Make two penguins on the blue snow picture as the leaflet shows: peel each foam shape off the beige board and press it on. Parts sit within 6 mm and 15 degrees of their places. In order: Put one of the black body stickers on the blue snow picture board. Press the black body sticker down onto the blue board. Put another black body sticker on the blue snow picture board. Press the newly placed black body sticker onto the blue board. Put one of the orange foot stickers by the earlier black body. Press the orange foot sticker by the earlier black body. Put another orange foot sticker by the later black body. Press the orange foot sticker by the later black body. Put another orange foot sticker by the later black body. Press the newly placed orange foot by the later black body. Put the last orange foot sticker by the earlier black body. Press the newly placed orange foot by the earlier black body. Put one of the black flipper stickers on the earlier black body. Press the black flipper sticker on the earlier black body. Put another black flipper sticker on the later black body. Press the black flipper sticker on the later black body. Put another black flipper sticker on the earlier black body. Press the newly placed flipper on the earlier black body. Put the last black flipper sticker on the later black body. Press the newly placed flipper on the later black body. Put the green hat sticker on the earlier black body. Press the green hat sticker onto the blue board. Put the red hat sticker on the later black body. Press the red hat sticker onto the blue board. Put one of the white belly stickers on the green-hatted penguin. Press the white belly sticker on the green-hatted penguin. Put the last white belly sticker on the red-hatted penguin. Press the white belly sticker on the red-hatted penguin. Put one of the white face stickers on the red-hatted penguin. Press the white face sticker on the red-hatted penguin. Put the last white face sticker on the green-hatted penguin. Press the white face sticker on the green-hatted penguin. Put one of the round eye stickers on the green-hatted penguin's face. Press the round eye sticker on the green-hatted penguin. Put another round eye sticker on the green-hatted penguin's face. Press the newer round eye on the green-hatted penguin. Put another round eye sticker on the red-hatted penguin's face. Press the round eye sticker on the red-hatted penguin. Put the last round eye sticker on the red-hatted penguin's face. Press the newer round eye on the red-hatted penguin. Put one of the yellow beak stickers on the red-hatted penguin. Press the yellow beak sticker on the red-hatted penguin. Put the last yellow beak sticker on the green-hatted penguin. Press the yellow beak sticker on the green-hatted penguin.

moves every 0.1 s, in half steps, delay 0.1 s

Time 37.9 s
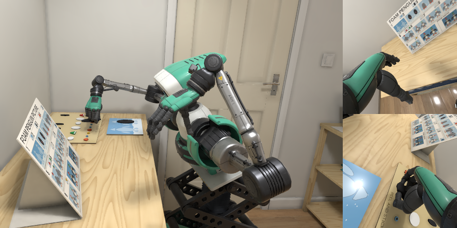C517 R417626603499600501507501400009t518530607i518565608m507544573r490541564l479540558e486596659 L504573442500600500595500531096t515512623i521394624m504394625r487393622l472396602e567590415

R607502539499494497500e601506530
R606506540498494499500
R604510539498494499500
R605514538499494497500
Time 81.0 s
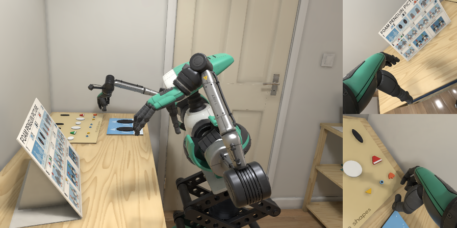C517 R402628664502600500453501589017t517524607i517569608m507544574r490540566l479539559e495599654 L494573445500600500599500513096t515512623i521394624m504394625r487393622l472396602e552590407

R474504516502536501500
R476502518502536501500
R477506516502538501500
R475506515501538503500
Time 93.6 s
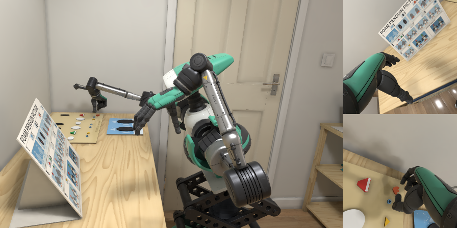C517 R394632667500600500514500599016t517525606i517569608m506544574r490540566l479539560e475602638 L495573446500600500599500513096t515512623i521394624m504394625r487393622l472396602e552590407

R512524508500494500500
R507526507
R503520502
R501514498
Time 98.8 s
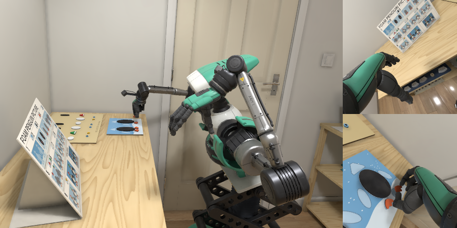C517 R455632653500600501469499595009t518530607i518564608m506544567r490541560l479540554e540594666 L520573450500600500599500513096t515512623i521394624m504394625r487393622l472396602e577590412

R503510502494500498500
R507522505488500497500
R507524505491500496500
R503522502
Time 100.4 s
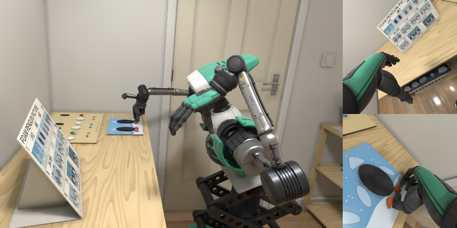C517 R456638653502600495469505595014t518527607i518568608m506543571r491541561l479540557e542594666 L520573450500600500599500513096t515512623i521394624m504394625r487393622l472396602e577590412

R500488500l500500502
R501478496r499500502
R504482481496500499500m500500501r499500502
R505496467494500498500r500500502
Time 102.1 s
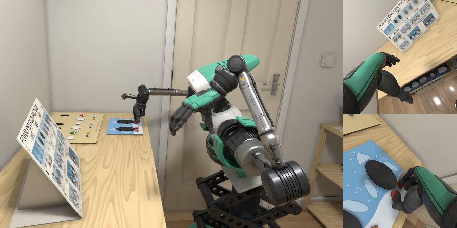C517 R457638648502600492469508595014t518526607i517567607m506543574r490541565l478539559e541594666 L520573450500600500599500513096t515512623i521394624m504394625r487393622l472396602e577590412

R498484499t500502500i500499502
R484470502500502500500t500503499i500499500
R469462503502506501500t500504498i501497498m500500497r500500498l501500498
R442464507502512504500t500501500i500499500m500500501r500499501l501500500
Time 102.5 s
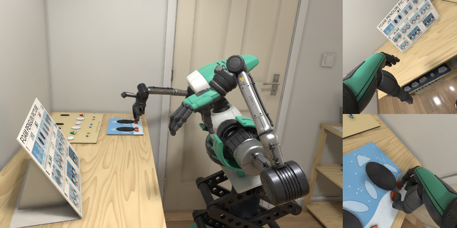C517 R456635648502600492469508595012t518528607i517567608m506543574r490541565l478539559e539595666 L520573450500600500599500513096t515512623i521394624m504394625r487393622l472396602e577590412

R417472511502516504500t499500500i500498500m500501500r500499500
R403482511504518505500t500501500i500497500m500500498r500500498l500500498
R401490510505518506500t500499500i499500500m500500501r500500501l500500501e406522450
R403496511507518507500i500501500e415512447
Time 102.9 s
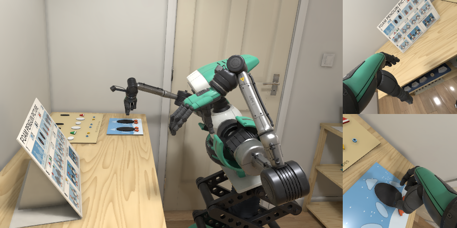C517 R440628650499600493480507598009t517530606i518564607m506544573r490540565l479539558e522603659 L520573450500600500599500513096t515512623i521394624m504394625r487393622l472396602e577590412

R402498513506518509500m500500502
R402506513506518509500
R404510512506516509500
R423518510505514506500
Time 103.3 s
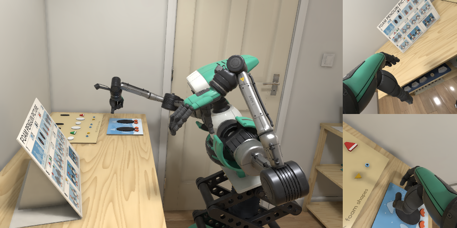C517 R419628653495600496493503600011t517529606i518565608m506543574r490540566l479539560e504605646 L520573450500600500599500513096t515512623i521394624m504394625r487393622l472396602e577590412

R447522507505510506500
R472516505
hold
hold
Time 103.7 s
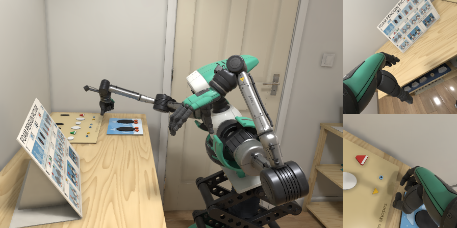C517 R407632655492600499500501600011t518529606i518565608m506543574r490540566l479539560e494604635 L520573450500600500599500513096t515512623i521394624m504394625r487393622l472396602e577590412

hold
hold
B504494503
B511483509
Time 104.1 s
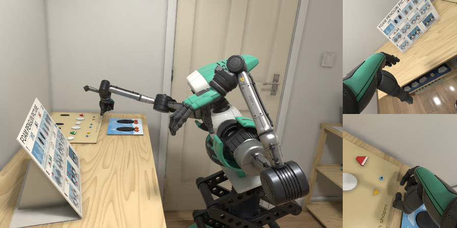C517 R406632655491600500500500600011t518529606i518565608m506543574r490540566l479539560e495604636 L520573450500600500599500513096t515512623i521394624m504394625r487393622l472396602e577590412

B519472516
B525463521
B530455525
B533450528
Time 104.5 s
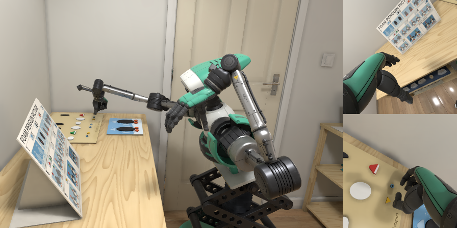C517 R393632656491600500495500600011t518529606i518565608m506543574r490540566l479539560e482604641 L515573456500600500598500517096t515512623i521394624m504394625r487393622l472396602e574590421

B535449529
B534450529
B531454527
B527461522
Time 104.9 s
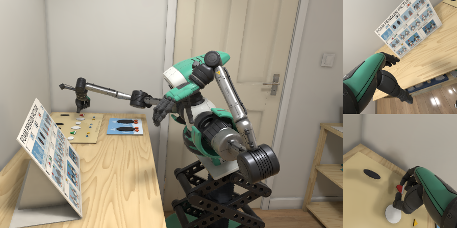C517 R367633659491600499487500599011t518529606i518565608m506543574r490540566l479539560e457604650 L505573469500600500597500526096t515512623i521394624m504394625r487393622l472396602e567590439

B521470517
B513480511
hold
hold
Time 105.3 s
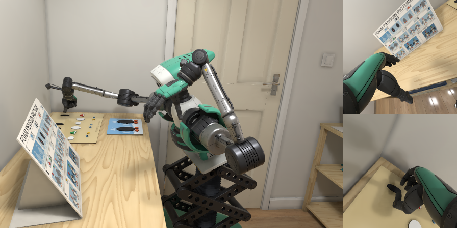C517 R350633658492600498482500598011t518529606i518565608m506543574r490540566l479539560e440604655 L497573477500600500595500531096t515512623i521394624m504394625r487393622l472396602e562590449

hold
hold
hold
hold
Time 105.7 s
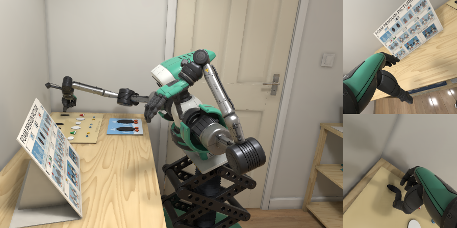C517 R350632658491600498482500598011t518529606i518565608m506543574r490540566l479539560e440604655 L498573477500600500595500531096t515512623i521394624m504394625r487393622l472396602e561590450

hold
R502500501
R498514503500502500500
R495526507
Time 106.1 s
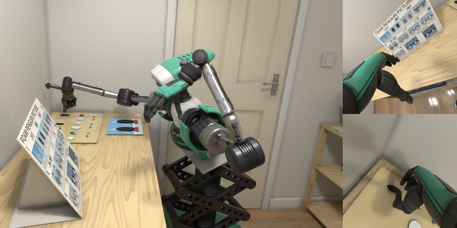C517 R350632658491600498482500598011t518529606i518565608m506543574r490540566l479539560e440604655 L498573477500600500595500531096t515512623i521394624m504394625r487393622l472396602e561590450

R497528505500502500500
R499522502
R500514500
R500508500
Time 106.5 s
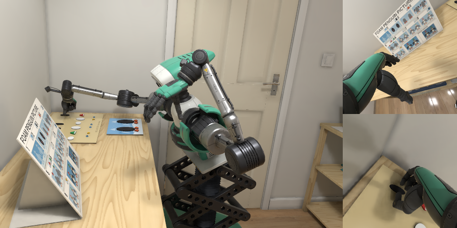C517 R349638659491600499483500599011t518529606i518565608m506543574r490540566l479539560e440606655 L498573477500600500595500531096t515512623i521394624m504394625r487393622l472396602e561590449

R502504501
hold
R500500500
hold
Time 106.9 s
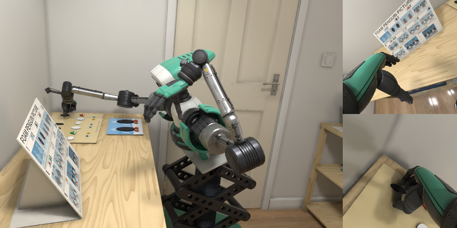C517 R349639659491600499483500599011t518529606i518565608m506543574r490540566l479539560e440606655 L498573477500600500595500531096t515512623i521394624m504394625r487393622l472396602e561590449

Rt500505500i500495500
Rt500502499i500498499m500500499r500500499l500500499
Rt500501500i500499500m500501500r499500500l500499500
Rt500498500i500499500m500501500l500499500
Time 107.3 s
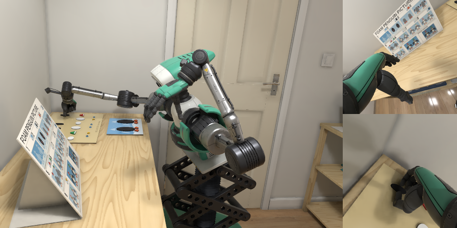C517 R349639659491600499483500599006t518531606i518562607m506543574r490540566l479539560e440606655 L498573477500600500595500531096t515512623i521394624m504394625r487393622l472396602e561590449

Rt500501500i500497500m500500499r500501498l500500499
Rt500503500i500498500m500500501r500501500l500501500
Rt500502499i500499499m500499500r500500499l500501499
Rt500501499i500498499m500500497r500500498l501501498
Rt500502500i500497499m500500497r500500497
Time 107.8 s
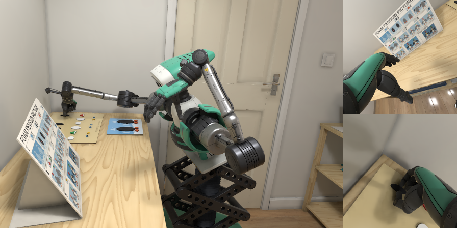C517 R349639659491600499483500599005t518532605i518562607m506543574r490540565l478540559e440606655 L498573477500600500595500531096t515512623i521394624m504394625r487393622l472396602e561590449

Rt500502500m500500497r500500497l501500498
Rm500500497r500500497l500500498
Rt500503499i500497499m500500497l500500498
Rm500500497r500501498l500500498
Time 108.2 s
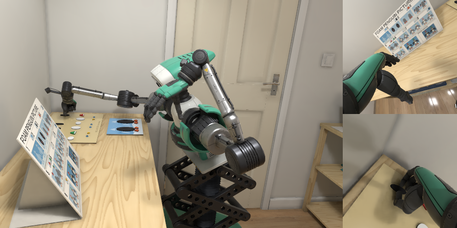C517 R349639659491600499483500599004t517533606i518561607m507543570r490540562l479540556e440606655 L498573477500600500595500531096t515512623i521394624m504394625r487393622l472396602e561590449

R502498501r500501498l500501498
R502494501
R500492500m500501499r500501499
R500490500
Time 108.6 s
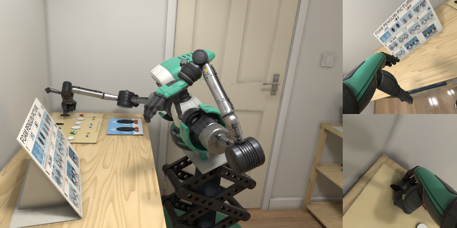C517 R349638659491600499483500599004t517533606i518560607m507544567r490541559l478541554e440606655 L498573477500600500595500531096t515512623i521394624m504394625r487393622l472396602e561590449

R501488498
R500482500
R500478500m500500501
R500476500i500498500r500500501l501499501
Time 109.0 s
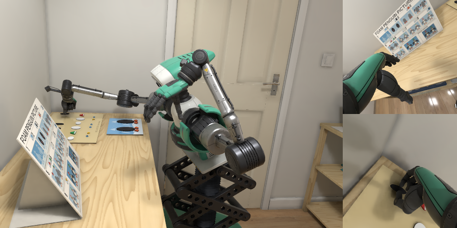C517 R349636659491600499483500599004t517533606i518560607m507544566r490542559l478541553e440605654 L498573477500600500595500531096t515512623i521394624m504394625r487393622l472396602e561590449

R501476498
R500482500m500499501
R500490500t500501500m500499502r500499501l500500501
Ri500499499r500499502
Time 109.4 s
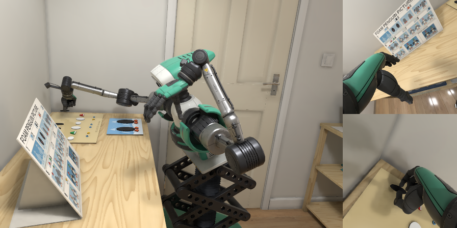C517 R349632659491600499483500599004t517533606i518560608m507544567r490542560l479540554e440603654 L498573477500600500595500531096t515512623i521394624m504394625r487393622l472396602e561590449

Rm500500502l500500502
Rt501500500m500500502r500500502
Rm500500502r500500502l500499502 B498502500
Rm500500502 B493508500
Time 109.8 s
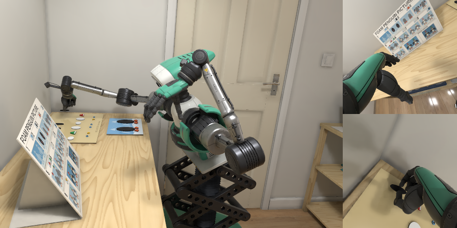C517 R349631659491600499483500599004t517533606i518560608m507543570r490541562l479540556e439603654 L498573477500600500595500531096t515512623i521394624m504394625r487393622l472396602e561590449

Rr500500501 B485517500
Rm500500502r500500501l501500501 B477526500
Rt499500499 B470533500
B466537500
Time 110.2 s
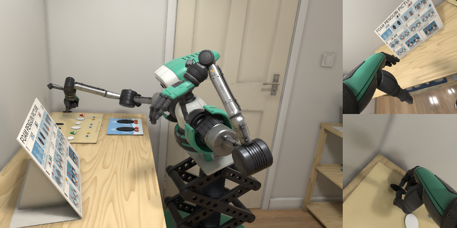C517 R356632655492600498483500599004t518533607i518560608m507543572r490541564l479539558e447603649 L505573473500600500595500531096t515512623i521394624m504394625r487393622l472396602e569590445

R503498499 B465539500
Rt500502499m500500499 B465539500
Rt500503499i500497499m500501498r500500498l500500498 B467536500
Rm500500497r500500497 B472531500
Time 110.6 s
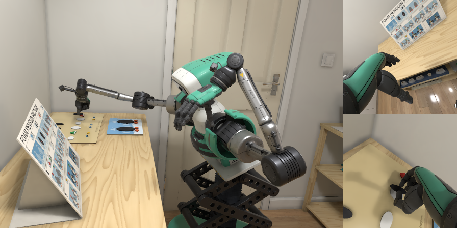C517 R376631644491600499483500599004t517533606i518560608m507543572r490541564l479539558e466603639 L525573461500600500595500531096t515512623i521394624m504394625r487393622l472396602e588590434

Rm500500497l500500498 B479524500
Rm500500497r500501498l500501498 B486516500
Ri500499499
Rt500501499m499500500r499500500
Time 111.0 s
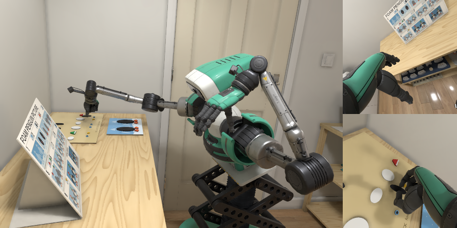C517 R389631636491600499483500599004t517533606i518560608m507543569r490541561l479540556e479603632 L538573454499600500595500531096t515512623i521394624m504394625r487393622l472396602e601590427

Ri500499500m500500502l500500501
Rt500501500r500499502
Rm500500502l500499502
Rm500500502
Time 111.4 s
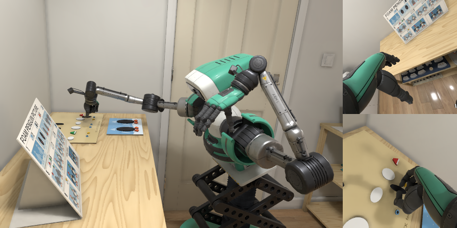C517 R389631637491600499483500599004t517533606i518560608m507543570r490541562l478540556e479603631 L537573454500600500595500531096t515512623i521394624m504394625r487393622l472396602e601590427

Ri500499499r500500501
Rr500500501l501500501
Rt501500500m500500501r500500501
Rr500500501
